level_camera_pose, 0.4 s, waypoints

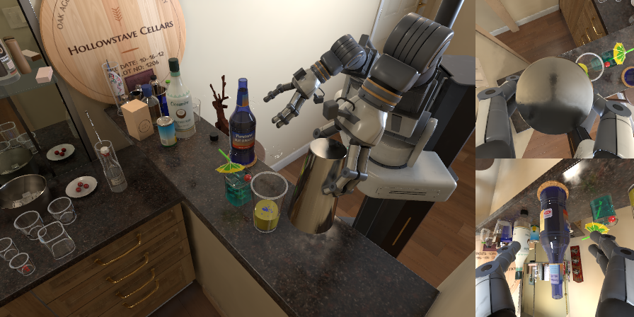R 102 450 729, -76 64 -12, 16 0 -99, 108, tips 0 -63 146, 12 62 147, -12 62 147. L 153 369 380, -41 90 -14, -27 3 96, 67, tips 0 42 145, 12 -41 147, -12 -43 146. Camera 634, 0 66 75, 100 0 0
R526612432424564488516500401108t500500500i500500500m500500500 L538592345459590486473503596067t500500500i500500500m500500500

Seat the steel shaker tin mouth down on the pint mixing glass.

Rm500500499 L523585359459591491481501598053t500467491i500528494m500527496
